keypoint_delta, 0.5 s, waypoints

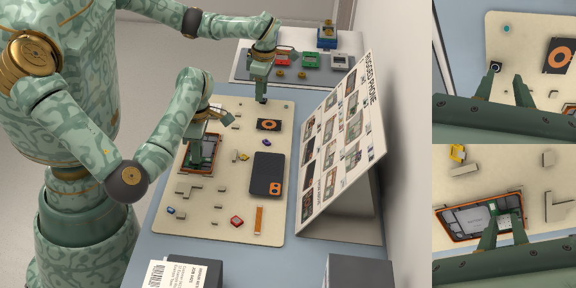R -49 885 1077, 1 100 0, -16 0 -99, 25. L 132 877 1348, 0 100 0, -32 0 -95, 35. Base. Camera 924, 0 62 78, 100 0 0

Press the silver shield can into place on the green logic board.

R500501499499499496500499505 L511506514499501501501501500 B500500500
